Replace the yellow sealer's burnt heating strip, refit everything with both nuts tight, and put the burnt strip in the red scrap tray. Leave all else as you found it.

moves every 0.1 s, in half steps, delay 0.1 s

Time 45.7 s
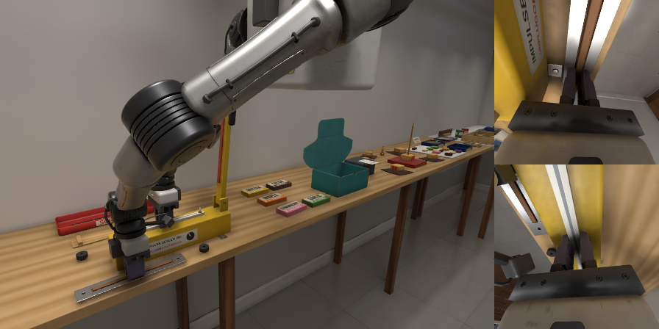C516 R442598435500600500440500580015e462544514 L433613401500600500560500420009e472515352

hold
hold
hold
hold
hold
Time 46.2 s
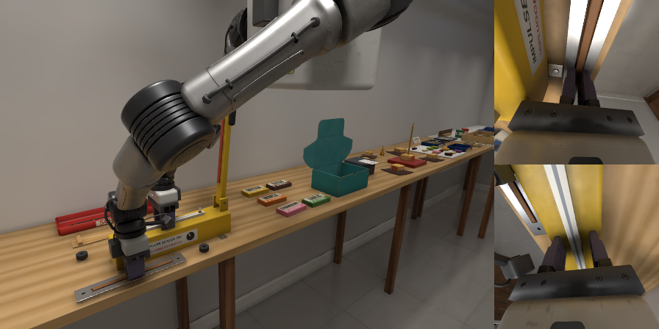C516 R442598435500600500440500580044e462544514 L432613401500600500560500420009e472515352

R500486498
R500462498
R482448498500496500500 L500488500e492486497
R452452500500488500500 L498466500
R425466497500482500500 L496440501
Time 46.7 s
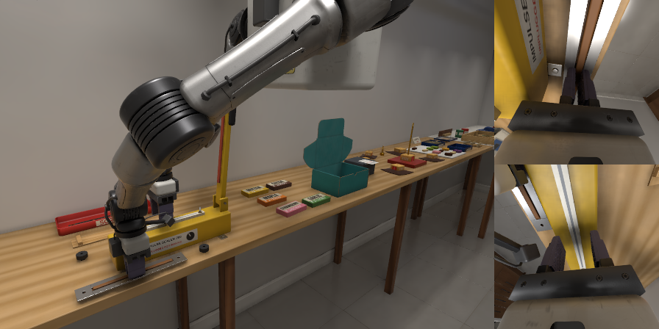C516 R440590435500600500438500578044e459543514 L433612401500600500560500420009e472514352

R409486498500480500500 L498420498
R403498496500478500500 L502412500
R403502496500476500500 L503410508
R404504492500476500500 L506424528e481452492
R407508484500476500500 L515450557
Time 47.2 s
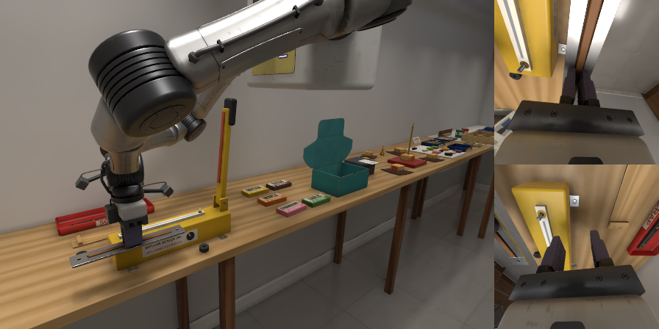C516 R415588434500600500423500564044e447536510 L433590402500600500561500420009e468502343

R413516469500476500500 L525476582
R425522451500476500500 L528492589
R436532440498476502500 L526498589
R442544441498478502500 L526500589
R458552459500486502500 L522504580
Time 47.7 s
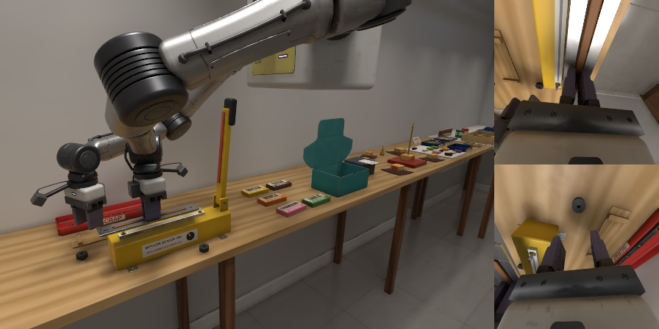C516 R395593424500600500412500547044e437532493 L438585421500600500560500420009e464500354

R481554480 L518512562
R499544496500498500500 L511514537
R504522501 L506514517
L500510502e499500506
hold
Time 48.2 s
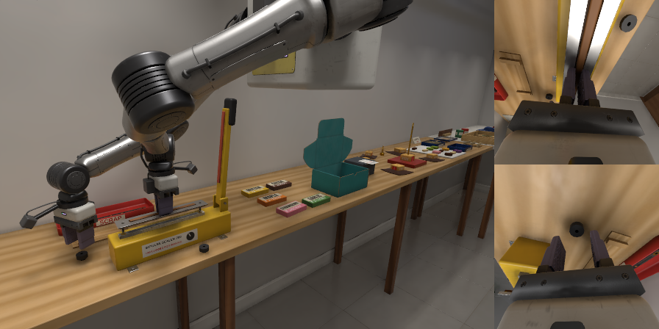C516 R390604419501600500409500541044e436532481 L443589436500600500560500420009e463505366

hold
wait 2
L500502500
L500506500
L500510500
L500510500
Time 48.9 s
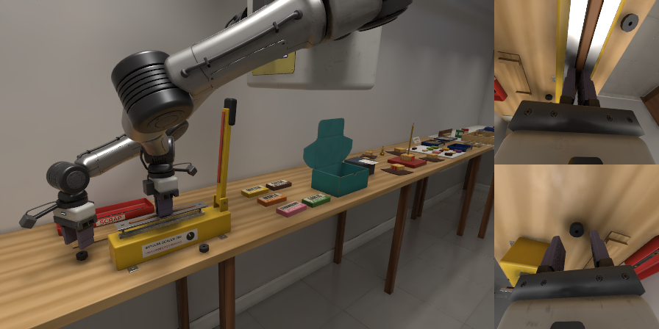C516 R390604419500600500409500541044e436532481 L442589435500600500560500420009e463505366

L500508500
L500508500
L500510500
L500510500
L500508500
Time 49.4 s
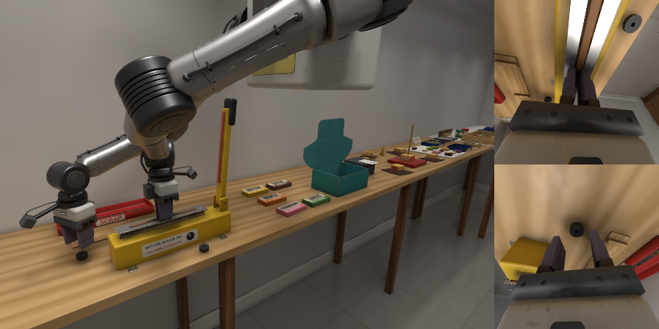C516 R390604419500600500409500541044e436532481 L442592435500600500560500420009e464507367

L500506500
L500504500
hold
L500500500
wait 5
L500500500500500500535
hold
hold
hold
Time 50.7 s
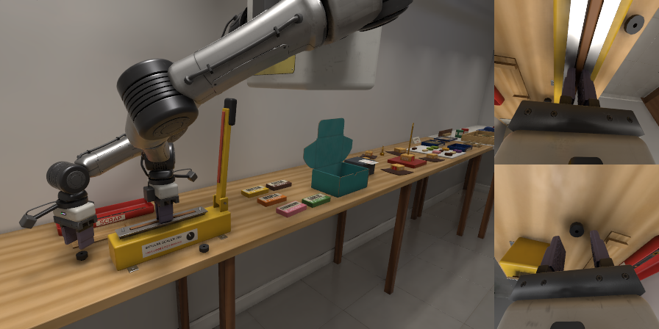C516 R390604419500600500409500541044e436532481 L442594435500600500560500420009e464507367

hold
hold
hold
hold
hold
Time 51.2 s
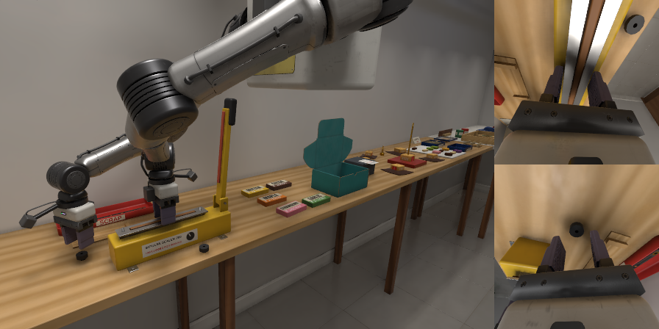C516 R390604419500600500409500541044e436532481 L442594435500600500560500420044e464507367

L502484500500498500500
L504460499500494500500
L516458496500476500500
L533474492500452500500
L547490490500438500500
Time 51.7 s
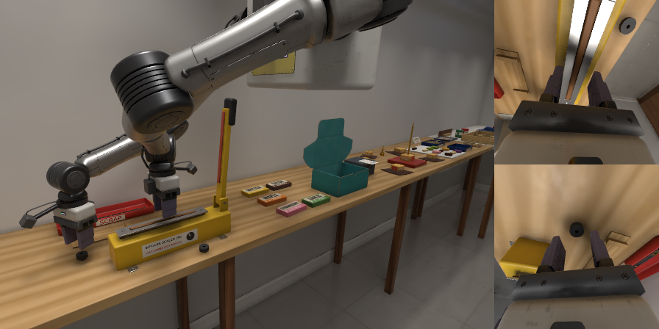C516 R390604419500600500409500541044e436532481 L443588435500600500564500423044e463505364

L551498491500434500500
L549502490500434500500e519524475
L547502490500434500500e519524475
L547502490500434498500
L547502490500434498500
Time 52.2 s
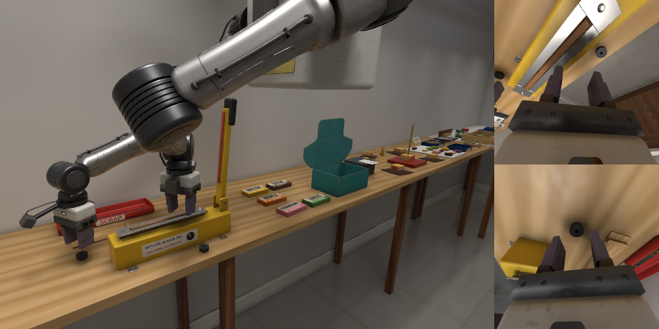C516 R390604419500600500409500541044e436532481 L457586432500600500597500475044e468510357

L547506490500434500500
L545512490500434500500
L537532493500436500500
L526556495500440500500
L514566496500452500500
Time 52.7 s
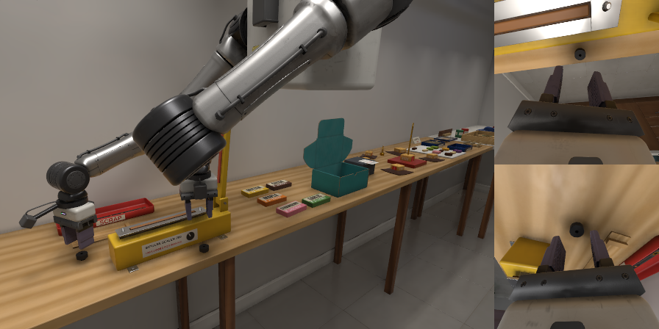C516 R390604419500600500409500541044e436532481 L469590430500600500593500536044e477522352

L506562499500466500500
L500544500500480500500e517520510
L498524500e505506505
L498510500
hold
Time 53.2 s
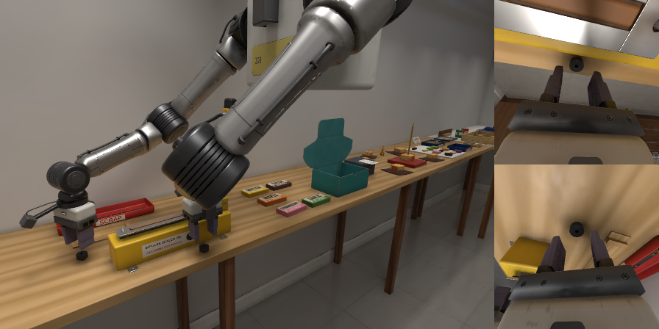C516 R390604419500600500409500541044e436532481 L470603429500600499580500560044e485530354

hold
hold
R500502500 L500502500
R500518500 L500518500
R500534500 L500534500
R502540500 L502540500
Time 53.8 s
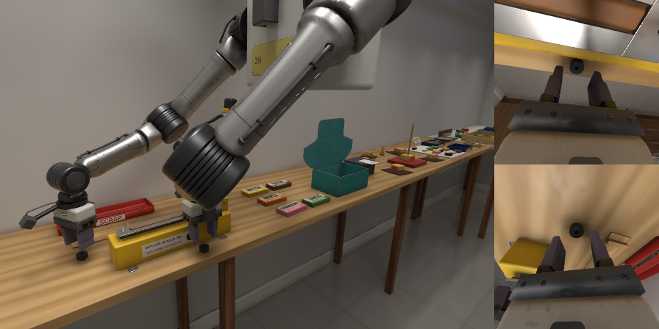C516 R390605419500600500409500541044e437532480 L470605429500600499580500560044e485531354

R500538500 L500538500502500502500
R500532500 L500530500
R500524500 L500522498500500500500
R500512500 L500514500
hold
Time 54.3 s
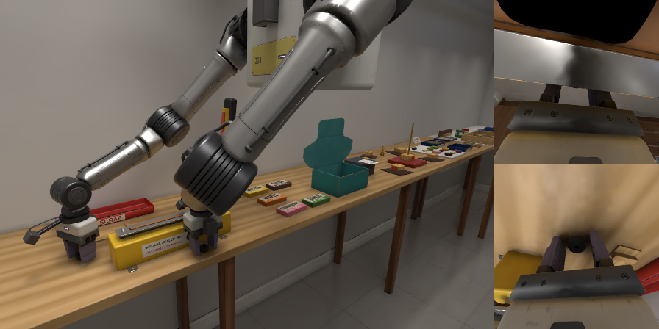C516 R390614419500600500409500541044e439534475 L470614429500600500580500560044e488534357

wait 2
R500500500500500500460 L500498500500500500460
R500500500500500500460 L500500500500500500460
R500500500500500500460 L500500500500500500460
hold
L500500500500500500465
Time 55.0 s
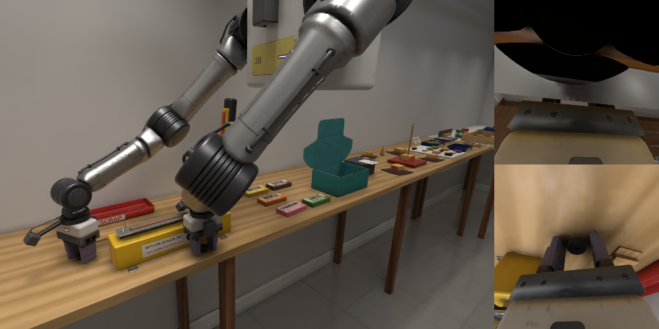C516 R390615419500600500409500541044e439534474 L470615429500600500580500560035e488535357

R500500500500500500465
hold
hold
R500496500 L500496500
R500472500 L500482500
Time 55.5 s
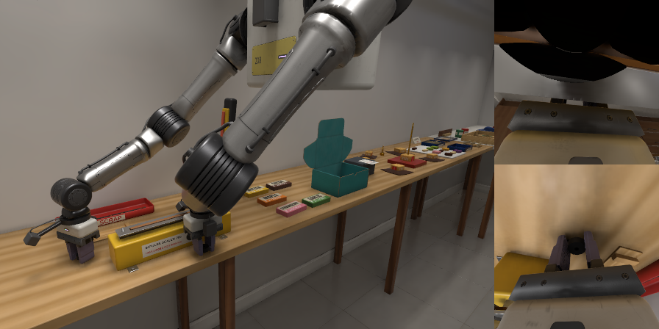C516 R390615419500600500409500541027e439534474 L470615429500600500580500560025e488535357

R498442500 L500462500
R498416500 L498442500e480476482
R502402500500498500500 L498430500
R516404500500482500500 L498424500
R534420500500464498500 L501424504
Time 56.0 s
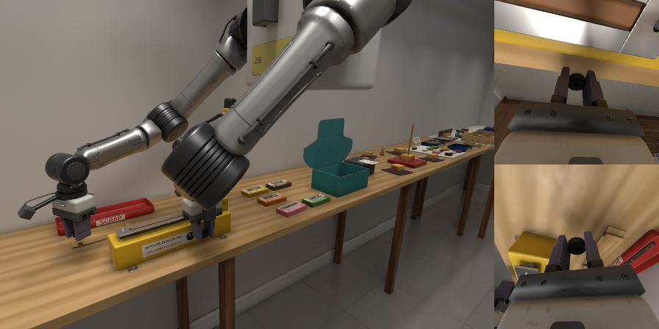C516 R390595419499600500408500539027e436532484 L470601429500600500580500560025e485530353

R554452499500446498500 L498430518
R566480498502434500500 L491440537
R572496499502430500500 L486464560e473490554
R570500499500430498500 L483486573e479496569
R568500499500428498500 L481498575e485502574
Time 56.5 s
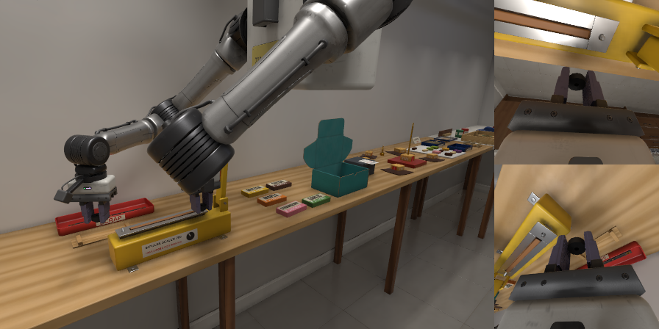C516 R406586418500600500401500485027e435530494 L468586439500600500580500560025e479525357

R566502500500432500500 L483502569e493502569
R552514497500446500500 L488512548e498506551
R536522499500464498500 L493520527e504508532
R520518497500482498500 L497518510e504506514
hold
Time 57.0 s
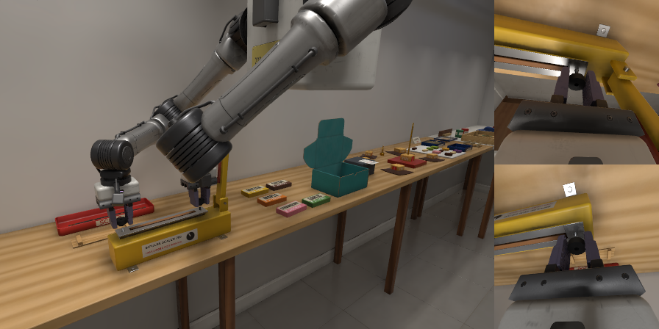C516 R420589419500600500420500440027e435530497 L465589452500600500580500560025e477527373

hold
hold
hold
R498504500 L500504500
R498506502 L500506500
R500508502 L500508500
